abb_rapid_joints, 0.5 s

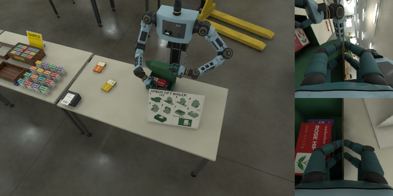R joints 16 15 -25 84 59 -78 19, 457 -42 858, 0 67 -75, 100 0 0, 0, tips 18 -8 127, 19 5 127, -19 5 127, -19 -8 127. L joints 6 56 -39 113 146 -49 66, 346 51 1044, 0 -100 1, -16 1 99, 0, tips 19 5 131, 19 -7 131, -19 -7 130, -19 6 130. Torso joints 794. Base. Camera 1399 321 2190, -51 -24 -83, -37 93 -4
T_ROB_R: MoveAbsJ [16.4,15.0,-24.8,84.0,59.3,-78.0,18.7], vmax, fine, tool0;
T_ROB_R: g_MoveTo 0.0;
T_ROB_R: Set_thumb [18.3,-8.0,127.1];
T_ROB_R: Set_index [18.6,5.0,127.2];
T_ROB_R: Set_middle [-18.6,5.1,126.8];
T_ROB_R: Set_ring [-18.6,-7.8,127.3];
T_ROB_L: MoveAbsJ [6.0,55.7,-39.1,113.2,145.6,-49.4,66.1], vmax, fine, tool0;
T_ROB_L: g_MoveTo 0.0;
T_ROB_L: Set_thumb [18.9,5.1,130.7];
T_ROB_L: Set_index [18.6,-7.2,130.5];
T_ROB_L: Set_middle [-18.6,-6.5,129.8];
T_ROB_L: Set_ring [-18.6,6.0,130.3];
Set_torso [794.1];
Set_base [0.0,0.0,0.0];

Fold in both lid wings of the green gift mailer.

T_ROB_R: MoveAbsJ [16.5,15.0,-24.8,83.9,59.4,-78.1,18.6], vmax, fine, tool0;
T_ROB_R: Set_thumb [18.3,6.8,119.2];
T_ROB_R: Set_index [18.6,-19.3,110.3];
T_ROB_R: Set_middle [-18.6,-18.8,111.0];
T_ROB_R: Set_ring [-18.6,17.8,110.6];
T_ROB_L: MoveAbsJ [5.9,54.0,-41.7,108.9,146.1,-50.7,92.8], vmax, fine, tool0;
T_ROB_L: Set_thumb [18.8,-19.5,115.1];
T_ROB_L: Set_index [18.6,26.9,106.7];
T_ROB_L: Set_middle [-18.6,24.8,107.7];
T_ROB_L: Set_ring [-18.6,-26.6,106.4];
Set_base [0.1,0.2,0.0];
